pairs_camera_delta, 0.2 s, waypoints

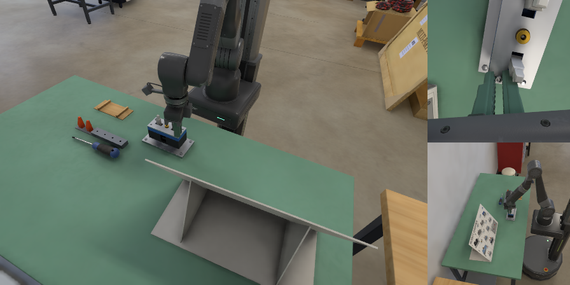R -119 -36 752, -7 70 71, 14 -70 70, 8. Base. Camera 612, 7 -70 -71

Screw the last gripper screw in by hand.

position x=+1 y=+0 z=+0 rotation rx=-0.8 ry=+8.0 rz=+8.2 grip=-8 | base forward=+0 left=+0 turn_left=+0.0
